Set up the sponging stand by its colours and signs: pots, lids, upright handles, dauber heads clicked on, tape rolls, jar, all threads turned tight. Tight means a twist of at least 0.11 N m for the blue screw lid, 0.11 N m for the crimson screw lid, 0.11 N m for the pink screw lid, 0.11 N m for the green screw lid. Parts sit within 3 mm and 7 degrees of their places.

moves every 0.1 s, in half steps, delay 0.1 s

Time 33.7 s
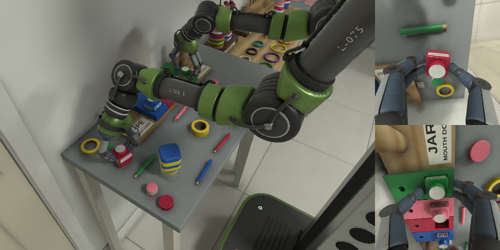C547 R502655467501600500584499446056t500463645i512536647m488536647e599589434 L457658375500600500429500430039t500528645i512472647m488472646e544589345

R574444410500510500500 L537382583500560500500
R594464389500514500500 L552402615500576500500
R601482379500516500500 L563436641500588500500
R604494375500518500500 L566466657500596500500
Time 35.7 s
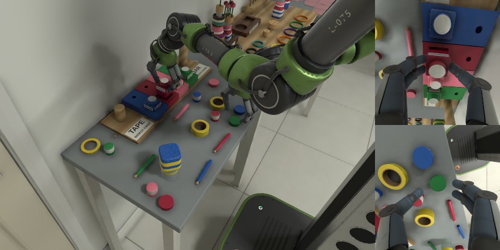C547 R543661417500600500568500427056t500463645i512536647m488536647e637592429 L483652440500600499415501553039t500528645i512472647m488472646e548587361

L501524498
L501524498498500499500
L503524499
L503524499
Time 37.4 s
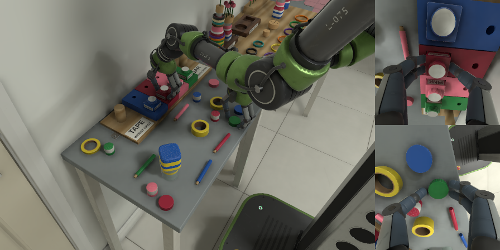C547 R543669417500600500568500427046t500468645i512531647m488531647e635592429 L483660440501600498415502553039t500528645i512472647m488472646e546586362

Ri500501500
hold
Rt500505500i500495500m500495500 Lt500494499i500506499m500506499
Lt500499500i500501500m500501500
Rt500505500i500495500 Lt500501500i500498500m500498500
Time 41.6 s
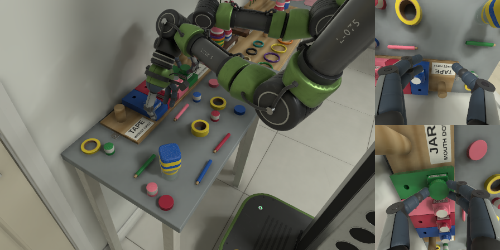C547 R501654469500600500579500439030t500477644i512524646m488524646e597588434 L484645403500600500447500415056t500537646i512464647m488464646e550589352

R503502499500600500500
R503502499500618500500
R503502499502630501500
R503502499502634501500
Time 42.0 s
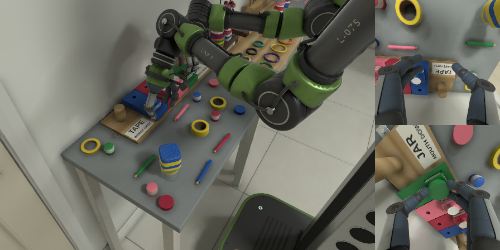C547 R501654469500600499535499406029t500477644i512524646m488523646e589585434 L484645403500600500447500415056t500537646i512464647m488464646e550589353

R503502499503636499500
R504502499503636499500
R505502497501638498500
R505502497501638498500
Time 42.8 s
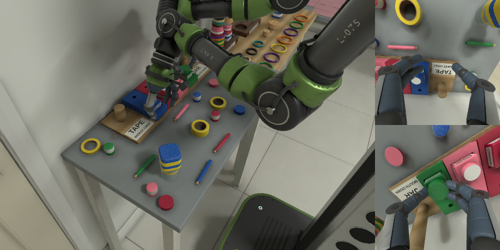C547 R501655469499600500405499470029t500476644i512523646m488523646e563567443 L484645403500600500447500415056t500537646i512464647m488464646e550589352

R506500495499638497500
R503500497499638497500
R503500497498638499500
R503500497498638499500
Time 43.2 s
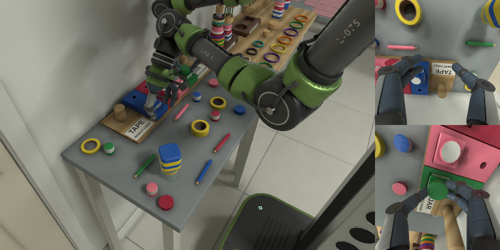C547 R501655469500600502411499545029t500476645i512522645m488522646e559560450 L484645403500600500447500415056t500537646i512464647m488464646e550589352

R503500497496636501500
R503500497496636501500
R501500496497636501500
R501500496497638501500
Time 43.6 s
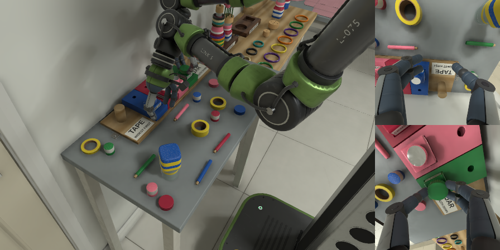C547 R501655469500600501457499590029t500476645i512522646m488522646e570570451 L484645403500600500447500415056t500537646i512464647m488464646e550589352

R501500496497638501500
R501500498497636503500
R501500498497624503500
R501500498497610503500
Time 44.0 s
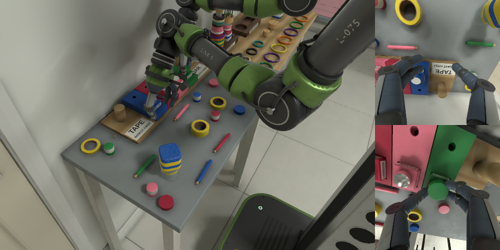C547 R501655468501600501539499592029t500476645i512522646m488522646e583580447 L484645403500600500447500415056t500537646i512464647m488464646e550589352

R501500498499588504500
R501500498499566504500
R501500498499540502500
R501500498499520502500
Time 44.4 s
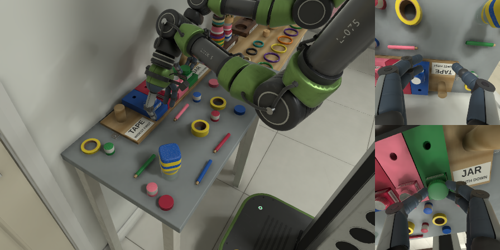C547 R501655468500600500572500569030t500476645i512522646m488522646e590584443 L484645403500600500447500415056t500537646i512464647m488464646e550589352

hold
hold
hold
R501496498t500514496i500490497m500490496
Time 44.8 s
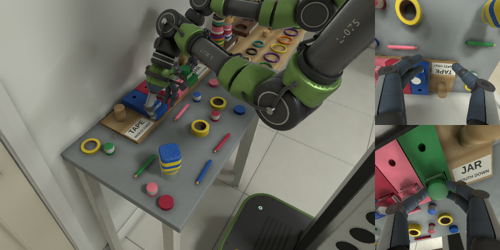C547 R501655468500600500576500565030t500476645i512523646m488523646e591585443 L484645403500600500447500415056t500537646i512464647m488464646e550589352

R503492499500498500500t500505499i500496499m500496499
R503492499500482500500t500499500i500501500m500501500
R503494499500460500500t500498500i500502500m500502500
R503496499500432500500t500497500i500503500m500503500
R503498499500406500500
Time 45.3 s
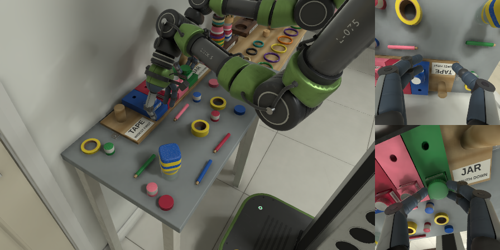C547 R501654468501600501557499582036t500472645i512526646m488526646e588583444 L484645403500600500447500415056t500537646i512464647m488464646e550589352

R503498499500386500500
R501498498498374499500
R501496496498366499500t500499500i500501500m500502500
R503496497498364499500i500502500
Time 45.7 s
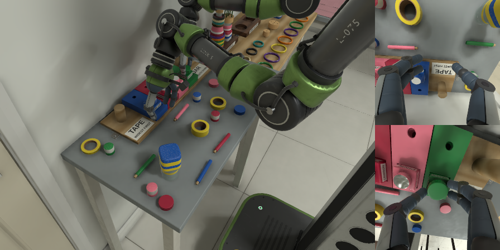C547 R501655469500600501500499600038t500471645i512527646m488527646e576575450 L483645403500600500447500415056t500537646i512464647m488464646e550589352

R504496495498362499500
R506494495498362499500
R505494497499362497500t500499501i500501501
R505494497501362498500
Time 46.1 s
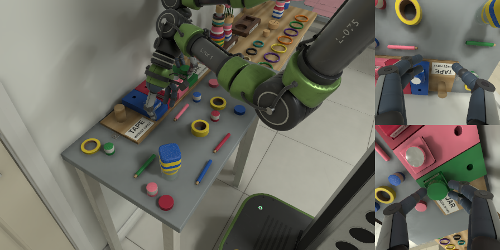C547 R501654469499600501423499564041t500470645i512529646m488528646e564565451 L484645403500600500447500415056t500537646i512464647m488464646e550589352

R503496497501362498500
R505496497501362498500
R505496497501362498500m500501501
R504496499501362498500
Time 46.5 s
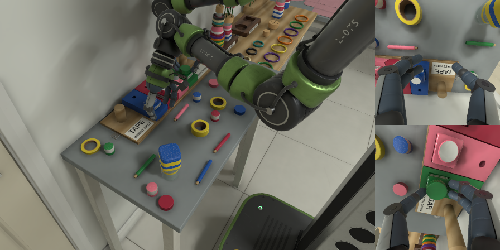C547 R501654469499600500400499491042t500470646i512529647m488529647e560563446 L483645403500600500447500415056t500537646i512464647m488464646e550589352

R504496499501362498500
R504496499503362499500
R504498499503362499500
R506498502503362499500
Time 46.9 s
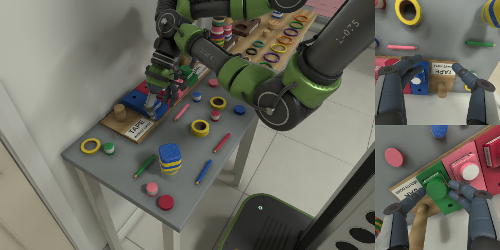C547 R501654469499600499436499423042t500470646i512529647m488529647e570573439 L483645403500600500447500415056t500537646i512464647m488464646e550589352

R504498501503362499500
R504498501503362499500
R504498499502368501500
R504496499502378501500
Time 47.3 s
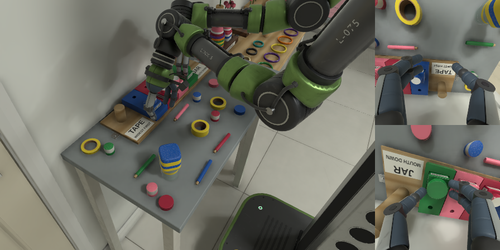C547 R501654469501600499498499400042t500470646i512529647m488529647e584583435 L483645403500600500447500415056t500537646i512464647m488464646e550589352

R502496501501398503500
R501498503503422503500
R502498501501450503500
hold
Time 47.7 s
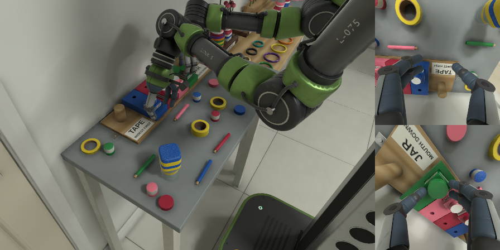C547 R501654469500600500548500412042t500470646i512529647m488529647e593586434 L484645403500600500447500415056t500537646i512464647m488464646e550589352

hold
hold
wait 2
Rt500506500i500494500m500494500
hold
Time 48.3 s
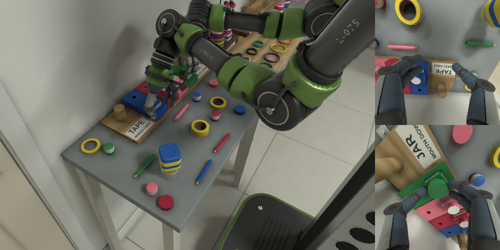C547 R501654469500600500550500413042t500470646i512529647m488529647e593587434 L483645403500600500447500415056t500537646i512464647m488464646e550589352

Rt500506500i500494500m500494500
Rt500501500i500499500m500494500
Rt500505498i500496499m500496499
Rt500513496i500490497m500491497
Rt500520492i500485495m500487495
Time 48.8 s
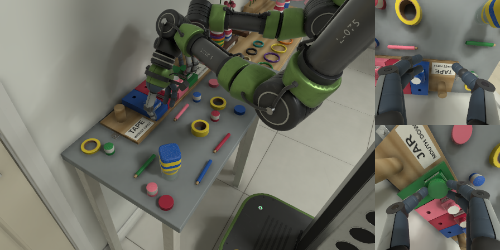C547 R501654469500600500549500413033t500474646i512525647m488524647e593587434 L484645403500600500447500415056t500537646i512464647m488464646e550589352

Rt500521492i500484495m500485495
R500500500502508501500i500484495
R502502501502522501500m500484495
R503502499500544500500
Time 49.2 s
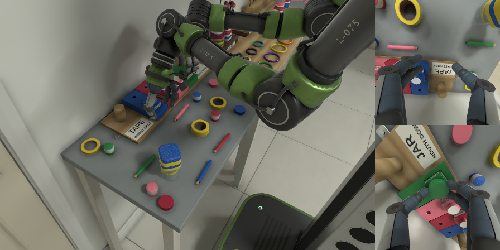C547 R501654469500600500547500412031t500476645i512525647m488524647e593587434 L484645403500600500447500415056t500537646i512464647m488464646e550589352

R503502499500566500500
R503502499500588500500
R503502499500608500500
R503502499500624500500
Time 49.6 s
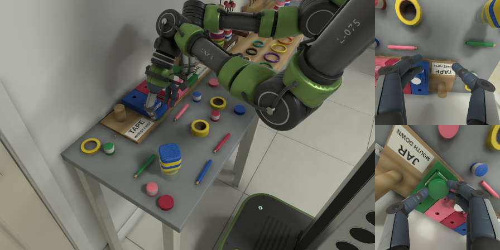C547 R501654469500600499511499401030t500476645i512524647m488523647e585583434 L484645403500600500447500415056t500537646i512464647m488464646e550589352

R503502499501632498500
R504502499501636498500
R504502499501636498500
R505502497501636498500
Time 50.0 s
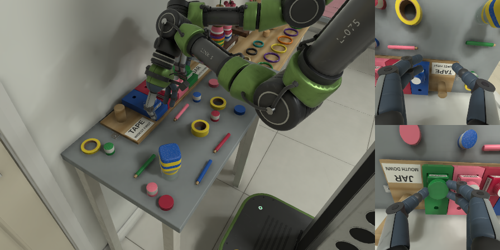C547 R501654469499600499442499419030t500476645i512524646m488523646e571575438 L484645403500600500447500415056t500537646i512464647m488464646e550589352

R505502497499636497500
R505502497499636497500
R505500497499636497500
R505500497499636497500
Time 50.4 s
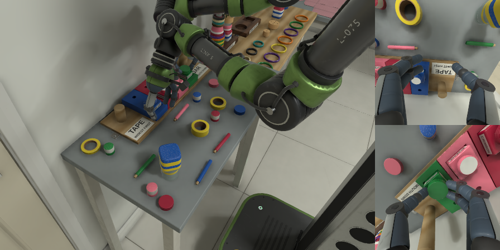C547 R501655469499600500402499481030t500476645i512524646m488523646e560563445 L484645403500600500447500415056t500537646i512464647m488464646e550589352

R505500497498638499500
R505500497498638499500
R505500497498638499500
R503502497496636501500
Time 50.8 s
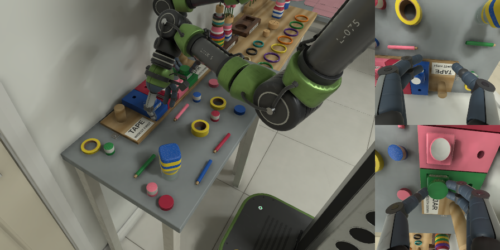C547 R501655469500600502416499555030t500476645i512524646m488523646e561563451 L483645403500600500447500415056t500537646i512464647m488464646e550589352

R503502497497636501500
R503502497497636501500
R503502499497638501500
R501500498497638503500
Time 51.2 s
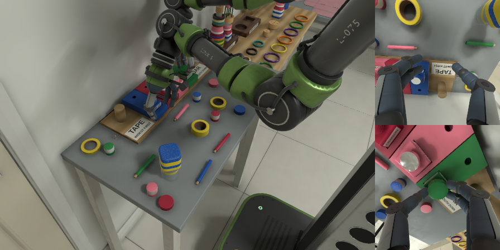C547 R501655469501600502487498599030t500476645i512524646m488523646e573573450 L484645403500600500447500415056t500537646i512464647m488464646e550589352

R501500498497638503500
R501500498497638503500
R501502498499638504500
R501500498499630504500
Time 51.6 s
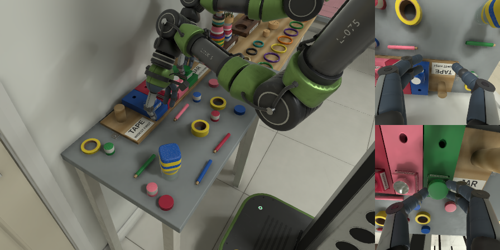C547 R501655469502600501552498586030t500476645i512524646m488523646e587583445 L484645403500600500447500415056t500537646i512464647m488464646e550589352

R500500500499618504500
R500500500499598504500
R499500502501578504500
R500498500501554504500
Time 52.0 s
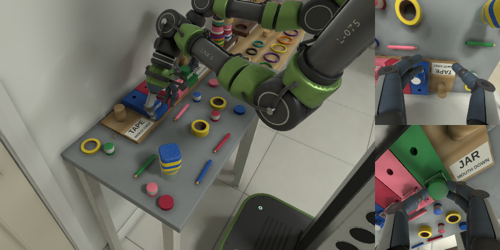C547 R501655469502600500592498539030t500476645i512522646m488523646e595587440 L483645403500600500447500415056t500537646i512464647m488464646e550589353

R501498496501532504500
Rt500519494i500489497m500483495
hold
hold
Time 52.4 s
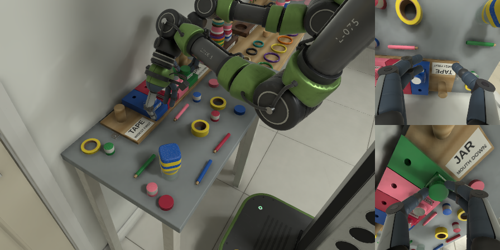C547 R501655469500600500598500522029t500476645i512521646m488525647e597587439 L484645403500600500447500415056t500537646i512464647m488464646e550589352

hold
Rt500516495i500491497m500484495 L527506506517488505500t500497499i500503499m500502500
Rt500507498i500496499m500493498 L555514517532476510500
Rt500499500i500501500m500501500 L585522529553454512500t500491498i500507499m500507499
